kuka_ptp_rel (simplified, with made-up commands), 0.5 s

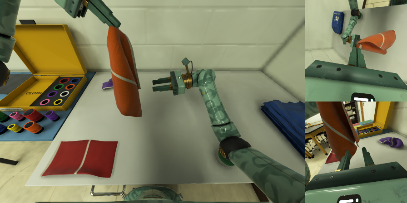R joints 46 12 -17 92 122 -95 -26, 531 -12 1004, -1 98 -18, 100 1 0, 36. L joints 104 30 -48 77 164 -125 -75, 506 101 1235, -14 -71 -69, -2 70 -71, 2. Torso joints 269. Base. Head 0 49. Camera 173 0 1301, 66 0 -75, 0 -100 0

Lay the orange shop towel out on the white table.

R: PTP_REL {A1 0.91, A2 -2.69, A3 -1.72, A4 -1.24, A5 -3.10, A6 1.85, A7 -0.28}
R: GRIP(33.2)
L: GRIP(0.9)
